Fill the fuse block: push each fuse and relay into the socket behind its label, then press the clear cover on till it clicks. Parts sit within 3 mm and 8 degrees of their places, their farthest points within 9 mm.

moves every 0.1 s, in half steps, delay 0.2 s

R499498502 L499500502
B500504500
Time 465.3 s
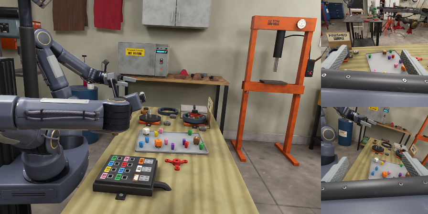C515 R471551452496507600594466506110e397544377 L464555574596507475474506404110e359507547

B499513500
B497526500
B495539500
R496498507 B494551500
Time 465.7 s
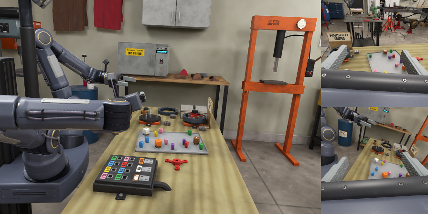C515 R471551455497507600594466506110e397544379 L464555577596507475474506404110e359507549

L497500503 B493559500
B493563500
B493566500
B493565500
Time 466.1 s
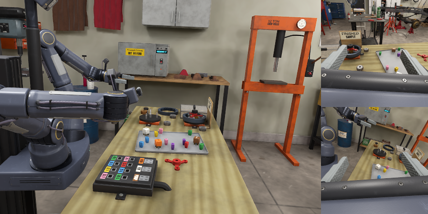C515 R466551477496507600594466506110e393544398 L459555598596507475474506404110e355507568

B493563500
B494557500
B495549500
B496537500
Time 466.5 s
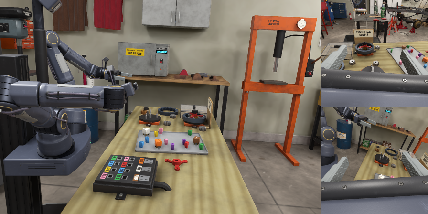C515 R461551503496507600594466506110e387544425 L453555625596507475474506404110e349507594

B497524500
B498512500
hold
hold
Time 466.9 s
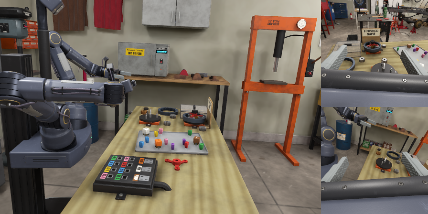C515 R458551517496507600594466506110e384544441 L450556639596507475474506404110e346507610

hold
hold
hold
hold
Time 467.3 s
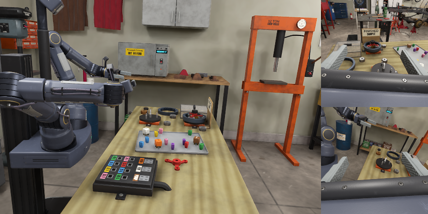C515 R458551516496507600594466506110e384544441 L450555638596507475474506404110e346507611

R500496500501502498500
R502492501499504496500
R504484499500508494500
R508478500498512491500
R511472499499514489500
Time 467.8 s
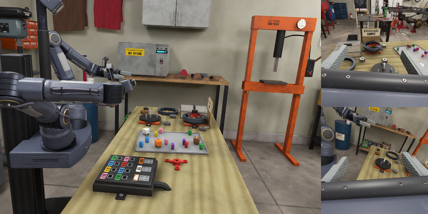C515 R458551516497507600594466505110e383544442 L450555638596507475474506404110e346507611

R513466498498518485500
R515460498499520483500e468478517
R517454499497522480500e466472523
R518452501496524480500e465472525
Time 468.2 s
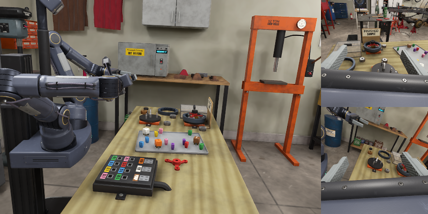C515 R461545516508508599591458496110e379541443 L450555638596507475474506404110e346507611

R521446500494528477500e461472526
R522444502494530477500e461468532
R525444506492530477500e464466537
R528446510490530476500e469464541
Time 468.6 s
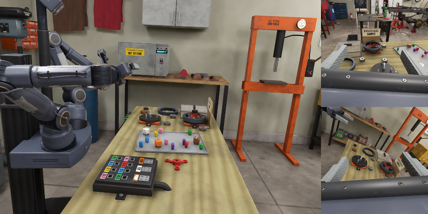C515 R464537515524508597583447484110e372535448 L450555638596507475474506404110e346507611

R531446514488532476500e472462544
R535448515488532476500e475460549
R539454518488532478500e482460553
R544460521487532480500e488460555
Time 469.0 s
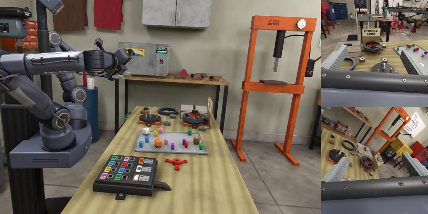C515 R470524517548508587566431470110e365528457 L450555638596507475474506404110e346507611

R548468523487532481500e496460555
R552478522486530483500e504460556
R556488521483530487500e513462554
R561498520484530489500e520466552
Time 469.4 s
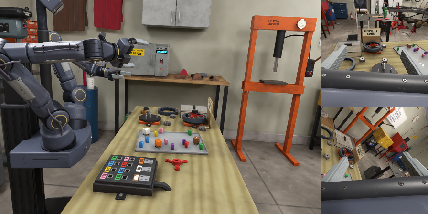C515 R479516521567507574547419465110e362519468 L450555638596507475474506404110e346507611

R562510516486530492500e527470548
R566522511487530496500e535472544
R565532505486528498500e541474537
R565542499487528500500e545480530
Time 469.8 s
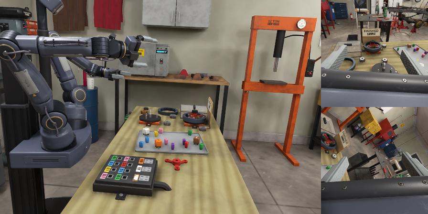C515 R492516524582509557533412466110e366512479 L450555638596507475474506404110e346507611

R561550491489528503500e548484523
R557558484491528508500e550490515
R552564478495528511500e552494509
R549570477502528513500
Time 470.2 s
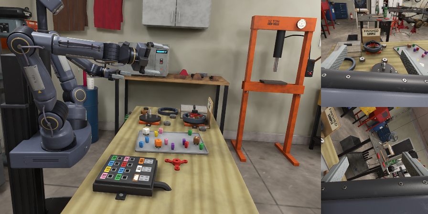C515 R505524524591513538527409468110e375508485 L450555638596507475474506404110e346507611

R541576475511528518500
R534584477520528525500e557508484
R525594478528528531500e557512477
R515598479536530534500e555518468
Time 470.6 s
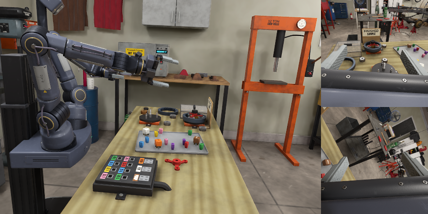C515 R514536520595521522528411463110e387507485 L450555638596507475474506404110e346507611

R503602489543530538500e555524464
R494598492545530538500e547526462
R484594497544528540500e542528463
R475588501542526540500e535530460
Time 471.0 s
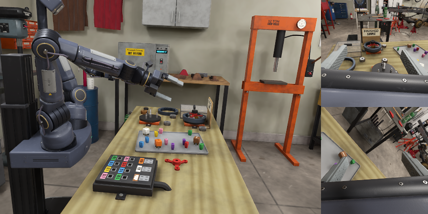C515 R519558516591541508536433436110e398511480 L450555638596507475474506404110e346507611

R466580502539522539500e528532460
R463570506535520537500e522530461
R460560507530516534500e519528466
R464546508524514530500e514526469
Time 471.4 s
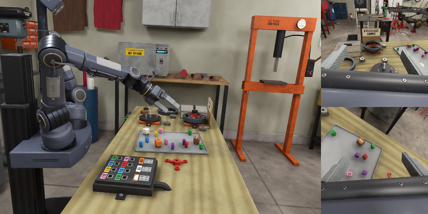C515 R516575515580560508537462415110e405517472 L451555638596507475474506404110e346507611

R467536507522510525500e510524474
R471526506517508520500e507520477
R476520503512506516500
R484512504509504511500
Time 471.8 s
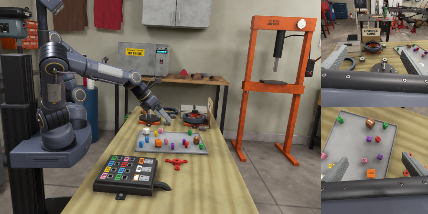C515 R508587517564576514532491406110e408522466 L450555638596507475474506404110e346507611

hold
R496500501
R498498501
hold
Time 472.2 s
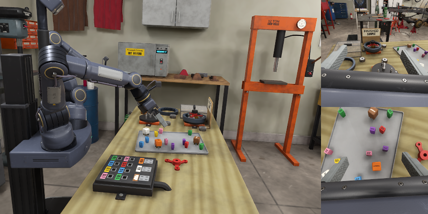C515 R504590517558580518529500404110e409524463 L450555638596507475474506404110e346507611

hold
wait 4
R498512501500500500460
R498528501499500502460
R498540499499500502460
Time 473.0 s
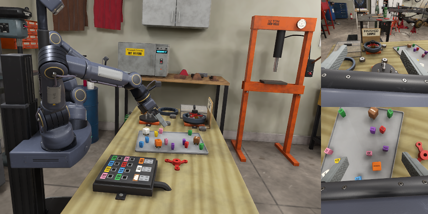C515 R504590517558580518529500404110e409524463 L450555638596507475474506404110e346507611

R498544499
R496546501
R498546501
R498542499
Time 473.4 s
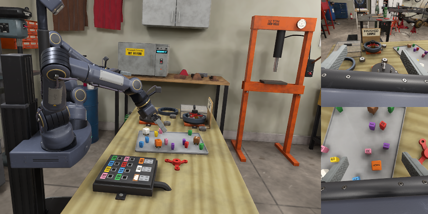C515 R504597517557580518529500404110e411525463 L451555638596507475474506404110e346507611

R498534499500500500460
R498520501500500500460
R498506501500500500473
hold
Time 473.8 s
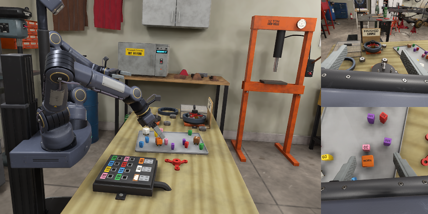C515 R504606517557580517529500404068e415527462 L451555638596507475474506404110e346507611

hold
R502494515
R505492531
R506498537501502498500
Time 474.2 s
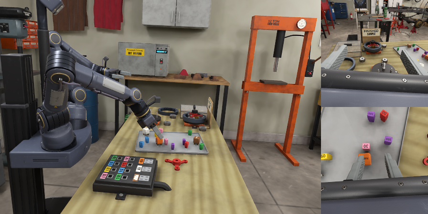C515 R504607518557580518529500404041e415528462 L450555638596507475474506404110e346507611

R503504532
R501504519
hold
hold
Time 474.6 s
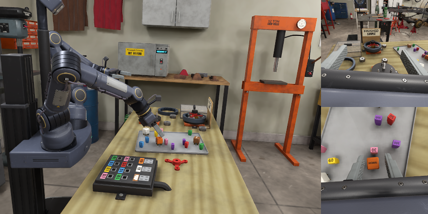C515 R505607524558580517528500404041e419528465 L451555638596507475474506404110e346507611

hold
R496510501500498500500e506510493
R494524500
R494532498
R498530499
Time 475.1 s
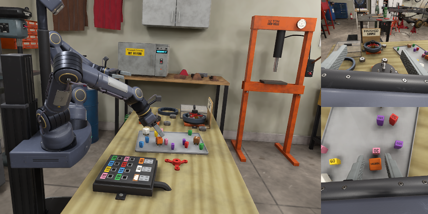C515 R505608525557580517529500404041e420529465 L450555638596507475474506404110e346507611

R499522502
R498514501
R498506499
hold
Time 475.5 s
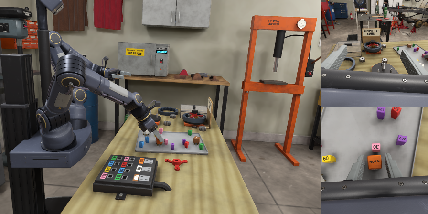C515 R505614524557580518529500404041e423531464 L451555638596507475474506404110e346507611

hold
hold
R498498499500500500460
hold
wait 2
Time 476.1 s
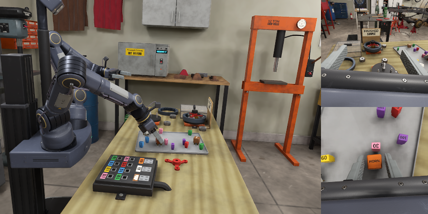C515 R505615524557580518529500404041e424531464 L451555638596507475474506404110e346507611

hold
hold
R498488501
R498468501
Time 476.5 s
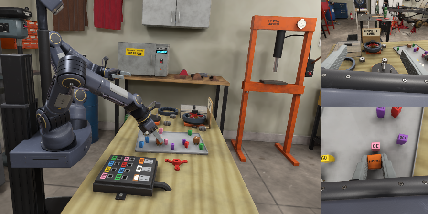C515 R505615524557580518529500404027e424531464 L451555638596507475474506404110e346507611

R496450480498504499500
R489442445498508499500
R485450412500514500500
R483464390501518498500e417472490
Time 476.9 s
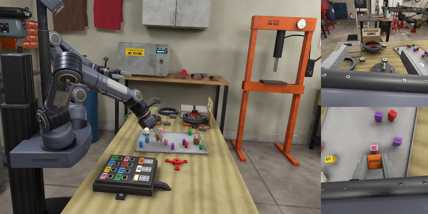C515 R504609522558580516528500404027e420529464 L451555638596507475474506404110e346507611

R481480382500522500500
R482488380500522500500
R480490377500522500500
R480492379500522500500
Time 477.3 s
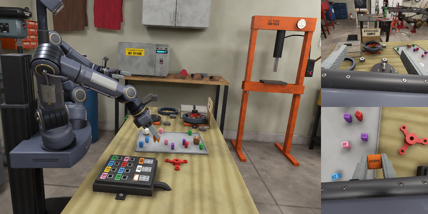C515 R501602500559580509515500401027e404523463 L450555638596507475474506404110e346507611

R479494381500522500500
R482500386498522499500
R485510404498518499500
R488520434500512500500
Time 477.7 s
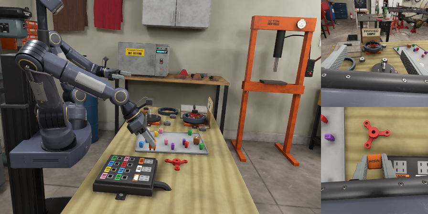C515 R497601478560580501501500400027e393520463 L450555638596507475474506404110e346507611

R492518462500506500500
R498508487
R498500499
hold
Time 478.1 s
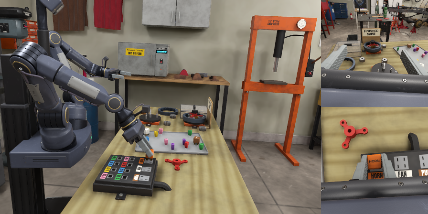C515 R495604462560580495492500400027e390522460 L450555638596507475474506404110e346507611

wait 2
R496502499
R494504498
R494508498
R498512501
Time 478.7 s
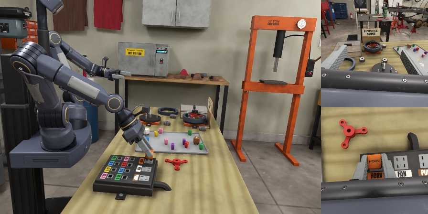C515 R495605462560580495492500400027e390522460 L450555638596507475474506404110e346507611

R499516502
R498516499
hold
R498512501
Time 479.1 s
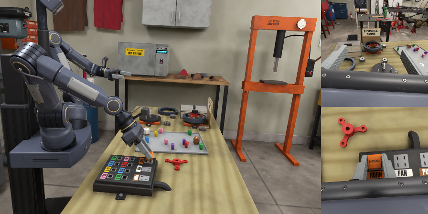C515 R494607462560580495492500400027e391522460 L450555638596507475474506404110e346507611

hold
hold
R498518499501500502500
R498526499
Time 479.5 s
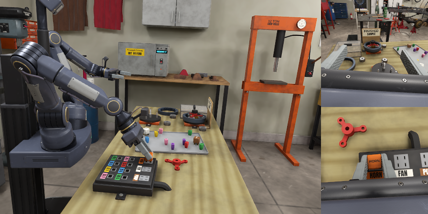C515 R495607462561579495492499400027e391522460 L450555638596507475474506404110e346507611

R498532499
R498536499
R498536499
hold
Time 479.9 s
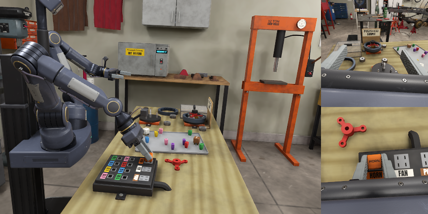C515 R494608462562579494492499400027e392522460 L450555639596507475474506404110e346507611

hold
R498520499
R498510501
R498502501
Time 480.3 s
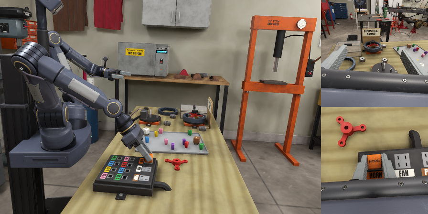C515 R494609462562579494492499400027e392522460 L450555639596507475474506404110e346507611

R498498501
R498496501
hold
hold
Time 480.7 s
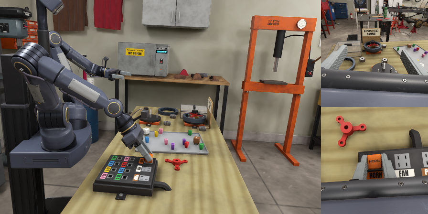C515 R495609462561579495492500400027e392522460 L451555638596507475474506404110e346507611

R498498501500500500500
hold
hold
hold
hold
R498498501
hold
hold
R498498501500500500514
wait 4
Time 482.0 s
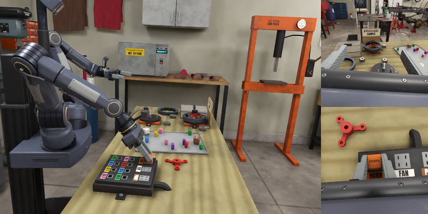C515 R495609462560580495492500400027e392522460 L450555638596507475474506404110e346507611

hold
hold
R500486500
R500466500
R511446514500502500500
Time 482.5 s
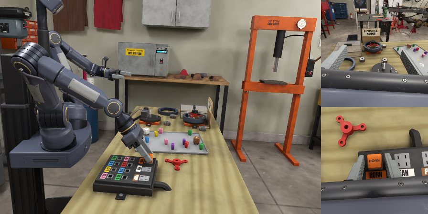C515 R494608462560580495492500400041e392522460 L450555638596507475474506404110e346507611

R527438537500506500500
R549448560499510498500
R561468575499512498500
R567490583501512498500
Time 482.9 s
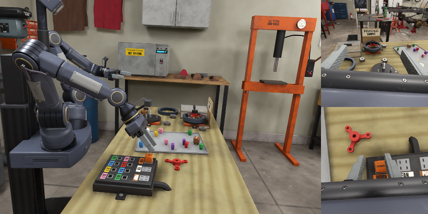C515 R498598467560580493489500401041e391520463 L450555638596507475474506404110e346507611

R570502588501514498500
R570506588499514498500
R570506588499512498500e600540507
R570508588499512496500
